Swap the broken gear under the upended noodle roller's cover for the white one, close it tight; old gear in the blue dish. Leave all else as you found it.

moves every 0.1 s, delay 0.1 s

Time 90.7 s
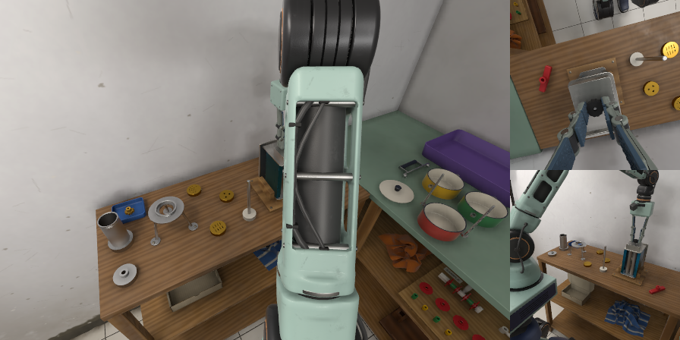C542 R526609402500600500408500460025e518518316

R499500500500502500500
hold
hold
R499500500500495500511
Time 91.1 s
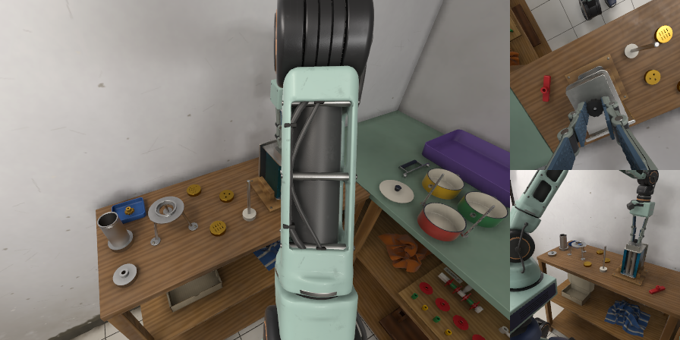C542 R526609402500600500404500471025e518518316

R499500500500488500500
R500500500500471500500e510500500
R502500500500454500500
R501500500500445500500
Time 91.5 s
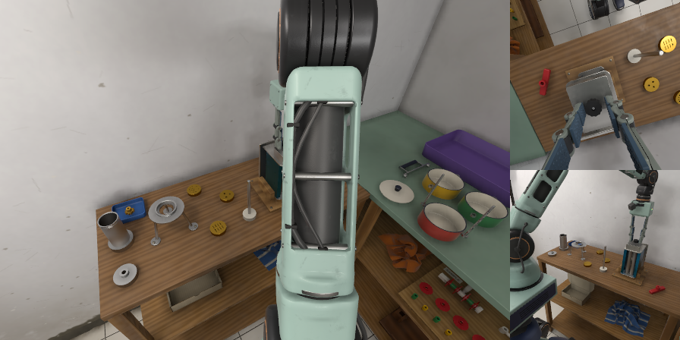C542 R526609402500600500418500443037e521518316

R499500500500444500500
R500500500500445500500
R501500500500444500500
R500500500500444499500
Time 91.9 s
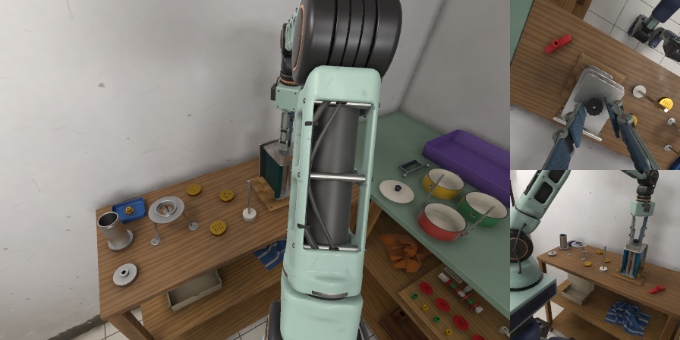C542 R526609402500600500476500403037e524518316

R500500500500444499500e513502500
R500500500500444500500
R501500500500445500500
R500500500500444500500
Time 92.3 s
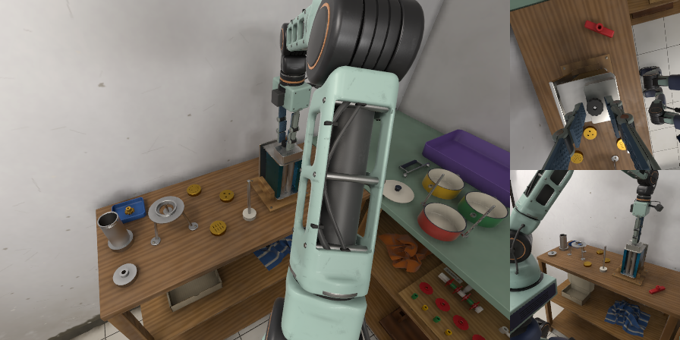C542 R526609402500600500556500417037e529519316

R500500500500443499500
R500500500500444500500
R500500500500444500500e514503501
R501501500500444499500
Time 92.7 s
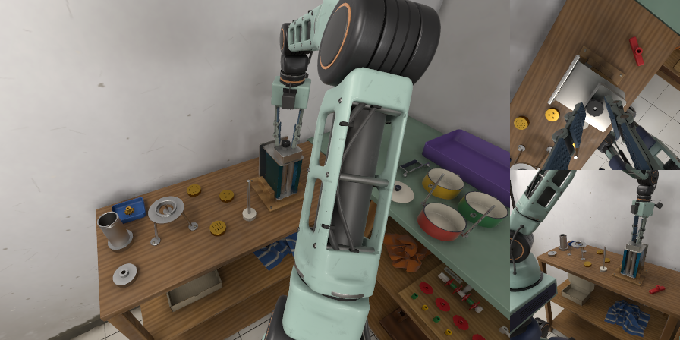C542 R525609402500600500599500486037e533519316

R501500500500444499500
R499500500500444500500
R500500500500444500500
R500500500500444500500e515506501
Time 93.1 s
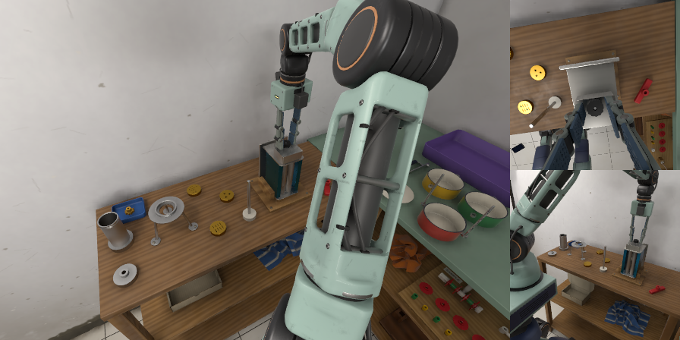C542 R526609402500600500577500564037e538521317

R500500500500444499500
R501500500500443499500
R500500500500444500500
R500500500500445500500e516508502
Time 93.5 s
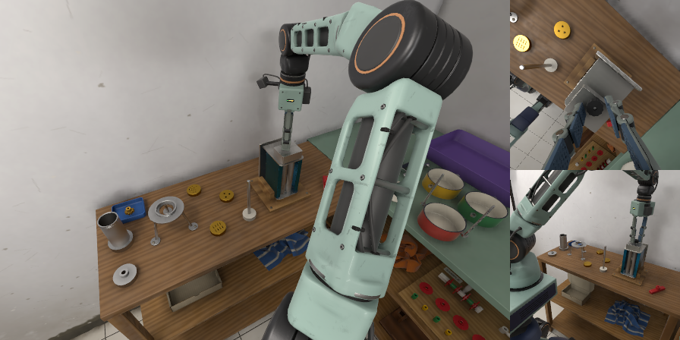C542 R526609402500600500493500600037e545524317

R500501500500445500500
R500501500500445500500
R500500500500448500485
R500500500500472500500
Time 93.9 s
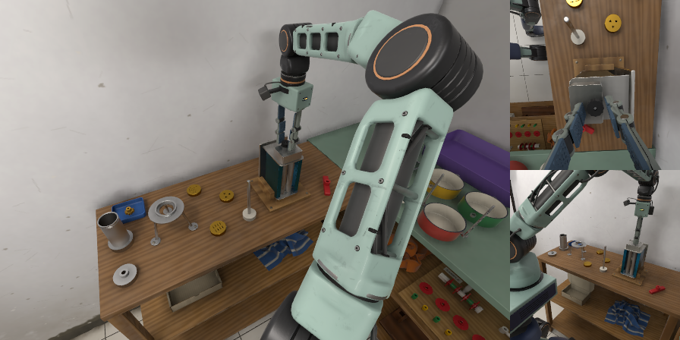C542 R526609402500600500429500570037e550527318

R500500500500499500500
R500500500500526500500
R500500499500546500500
R500500499500555500500e488492497
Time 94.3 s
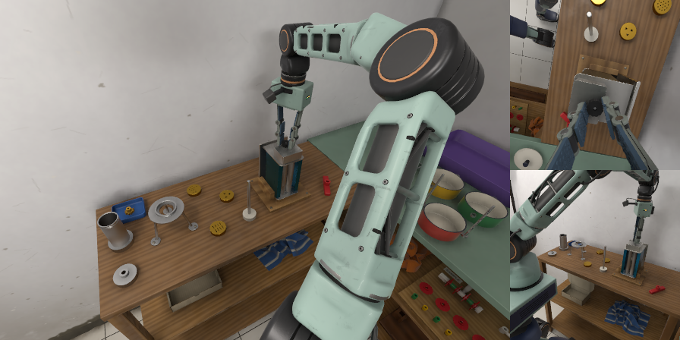C542 R526609402500600500423500564026e550527318

R500500500500556500500
R500500500500556500500
R500500500500555500500
R500500500500556500500
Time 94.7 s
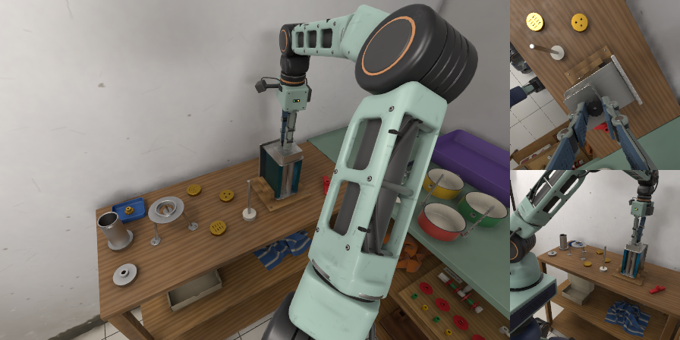C542 R526609402500600500494500600026e545524317

R500500500500556500500e489496499
R500500500500556501500
R500500500500556501500
R500500500500556501500
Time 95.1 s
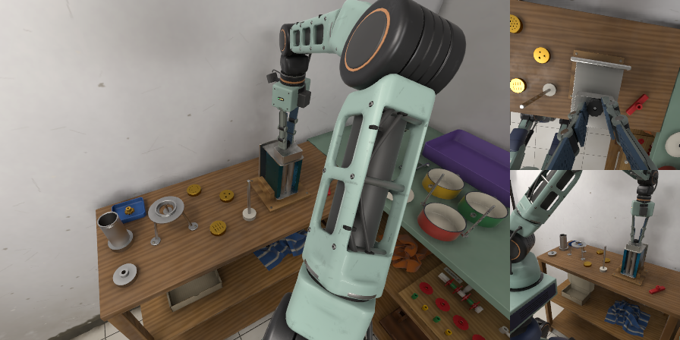C542 R526609402500600500570500571026e539521316

R500500500499556500500
R500500500499556500500
R500500500500555500500
R500500500501556500500e491497498
